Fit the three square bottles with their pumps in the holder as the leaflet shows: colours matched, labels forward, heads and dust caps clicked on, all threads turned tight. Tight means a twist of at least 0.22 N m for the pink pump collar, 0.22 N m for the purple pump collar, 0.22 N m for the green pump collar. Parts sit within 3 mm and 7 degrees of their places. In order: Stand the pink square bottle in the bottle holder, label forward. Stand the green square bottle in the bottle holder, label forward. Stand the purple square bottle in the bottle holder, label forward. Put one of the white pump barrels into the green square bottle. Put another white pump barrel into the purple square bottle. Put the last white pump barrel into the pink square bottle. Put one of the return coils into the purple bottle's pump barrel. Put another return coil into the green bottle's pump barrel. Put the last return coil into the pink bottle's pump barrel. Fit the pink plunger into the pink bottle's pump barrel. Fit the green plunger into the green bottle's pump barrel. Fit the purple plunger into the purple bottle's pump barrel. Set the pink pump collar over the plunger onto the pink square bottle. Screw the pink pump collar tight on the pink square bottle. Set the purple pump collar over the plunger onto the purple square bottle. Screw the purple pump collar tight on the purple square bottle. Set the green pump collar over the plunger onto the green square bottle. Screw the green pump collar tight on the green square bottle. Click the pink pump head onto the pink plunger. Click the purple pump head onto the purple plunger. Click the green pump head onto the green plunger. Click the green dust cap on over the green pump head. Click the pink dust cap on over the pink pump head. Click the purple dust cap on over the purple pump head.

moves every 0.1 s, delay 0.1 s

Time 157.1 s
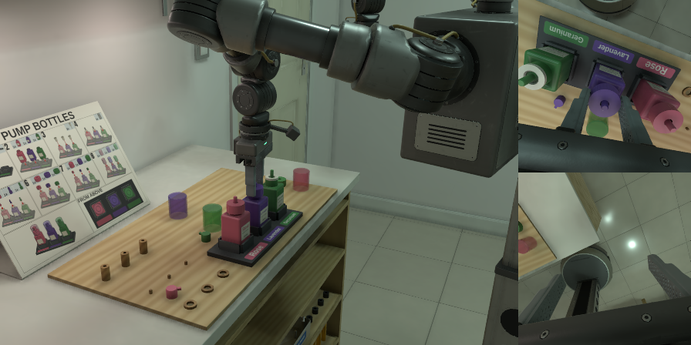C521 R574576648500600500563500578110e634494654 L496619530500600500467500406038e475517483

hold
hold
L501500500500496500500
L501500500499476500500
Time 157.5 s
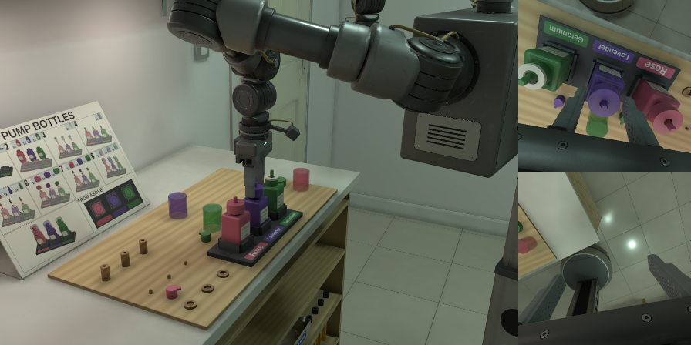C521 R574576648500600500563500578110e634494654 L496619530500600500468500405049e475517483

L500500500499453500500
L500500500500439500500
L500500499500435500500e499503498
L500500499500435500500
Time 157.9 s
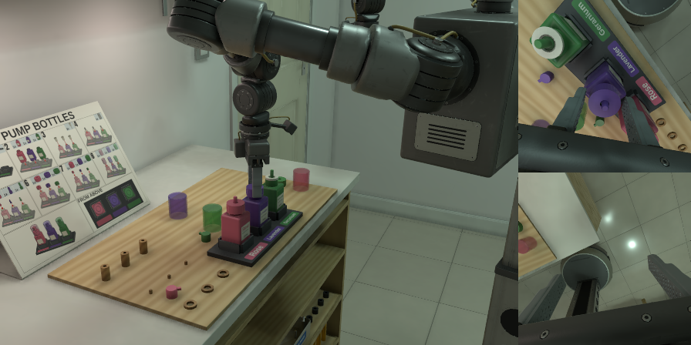C521 R574576648500600500563500578110e634494654 L496619531500600500537500407049e474519483

L500500499500435500500
L500500500500435500500e499503498
L500500500500434500500
L500499501500434500500
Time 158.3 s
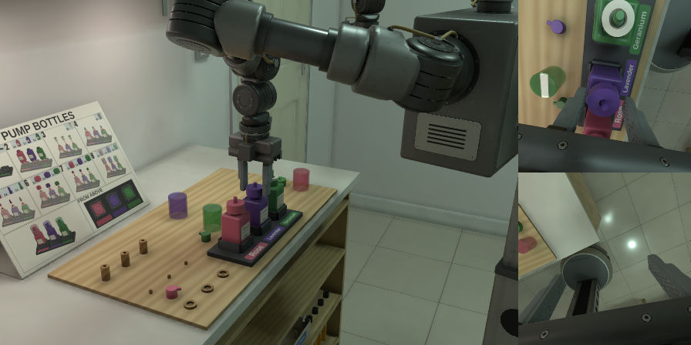C521 R574576648500600500563500578110e634494654 L496619530500600500595500469049e474520482

L500500500500435500500e499501498
L500500500500435500500
L500500499500435500500
L500500500500435500500
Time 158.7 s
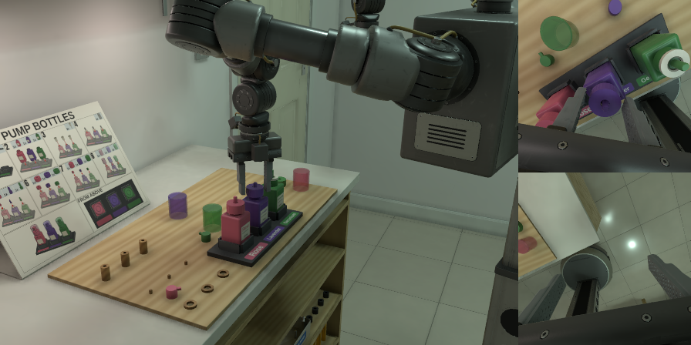C521 R574576648500600500563500578110e634494654 L496619530500600500585499553049e474521481

L500500500499435500500e499503500
L500500500499434500500
L500500500499434500500
L500500500500434500500e500503500
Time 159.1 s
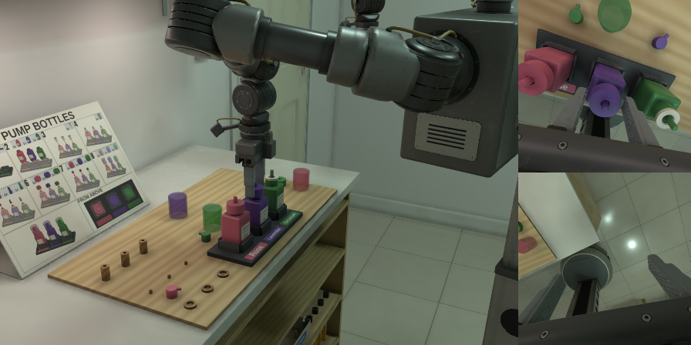C521 R574576648500600500563500578110e634494654 L496619530500600500514500599049e473523481

L500499500500435500500
L500500500500435500500
L501500500500434500500e500501500
L500500500500435500500
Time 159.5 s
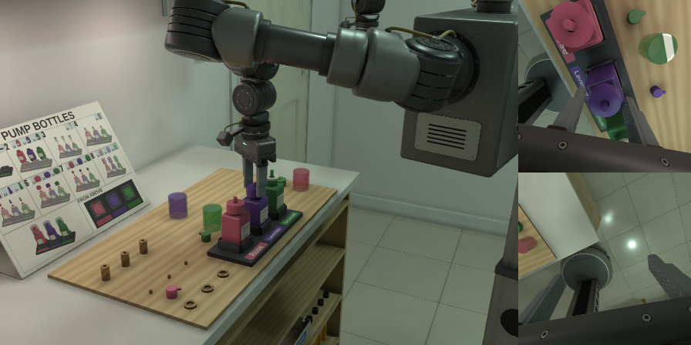C521 R574576648500600500563500578110e634494654 L496619530500600500433500574049e473524481

L500499500500435500500
L500500499500434500500
L500500499500434500500e499504499
L500500500500435500500
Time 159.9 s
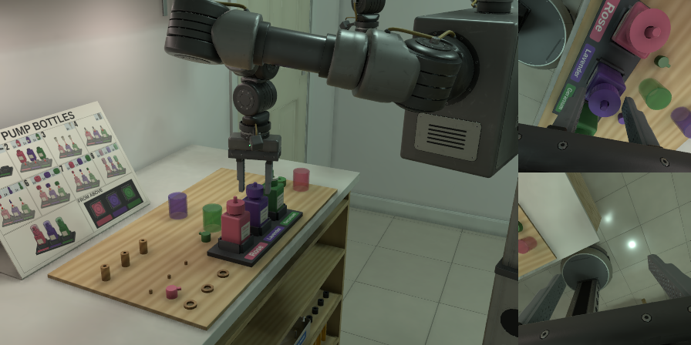C521 R574576648500600500563500578110e634494654 L496619530500600500400500496049e473525480

L500500500500438499500e501499501
L501500500500455499500
L500500500500473500479
L500499500500489500500
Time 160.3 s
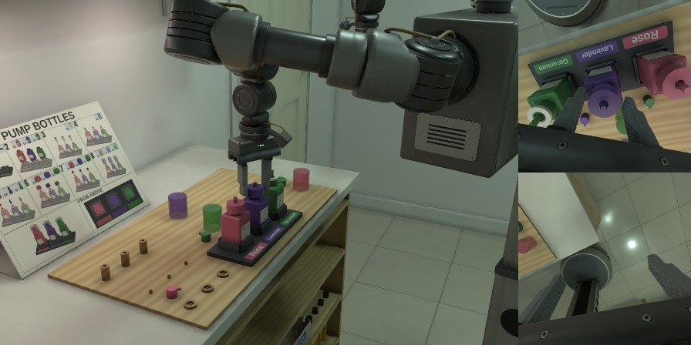C521 R574576648500600500563500578110e634494654 L496619530500600500422500438049e473525480

L500500500
hold
hold
hold
L500500500500500500500
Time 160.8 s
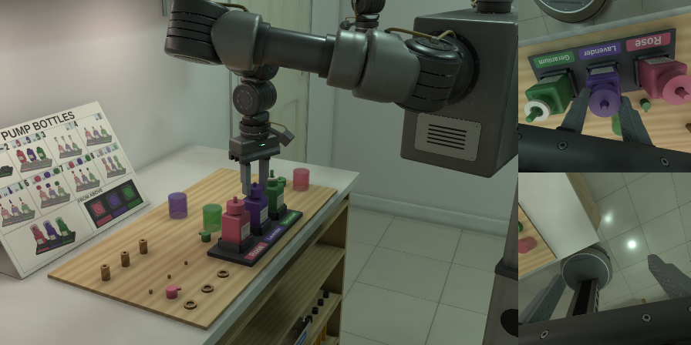C521 R574576648500600500563500578110e634494654 L496619530500600500424500435038e473525480

hold
hold
L500500500500524500500
L500500500500548500500
L500500500500564500500
